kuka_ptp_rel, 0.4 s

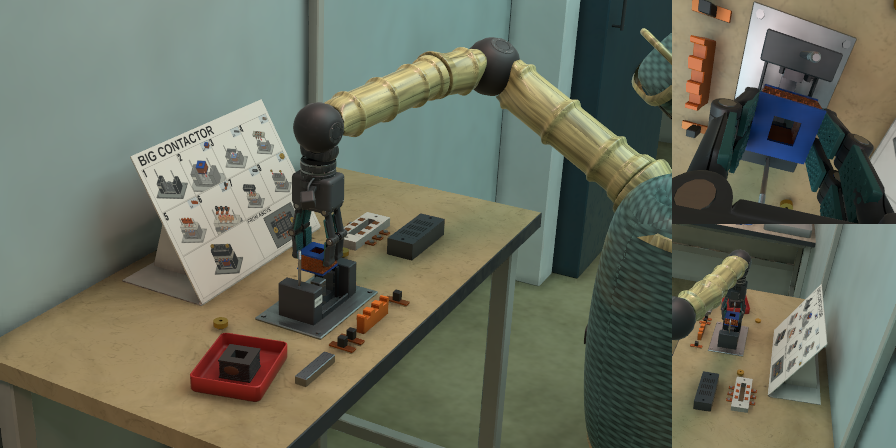R joints 118 18 79 96 -64 -86 -11, 681 101 119, 0 0 -100, 100 -8 0, 52. Torso joints 443. Camera -101 1670 937, 39 -83 -40, -90 -43 1

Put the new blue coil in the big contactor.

PTP_REL {A1 -1.07, A2 0.46, A3 -1.06, A4 1.29, A5 -0.92, A6 1.98, A7 0.85}
GRIP(40.7)
